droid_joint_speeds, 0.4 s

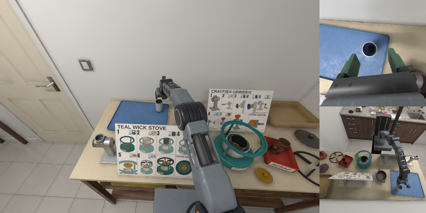R joints -14 58 51 1 38 0, 752 180 181, 52 14 -84, 25 -97 -1, 74. Torso joints 578. Base. Head 2 43. Camera 23 170 751, 73 3 -68, 4 -100 0

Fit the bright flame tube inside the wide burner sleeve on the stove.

[-0.08, 0.25, -0.41, -0.04, 0.15, 0.04, 0.21, 0.000, 0.000, 0.000, 0.000, 0.00, 0.00]
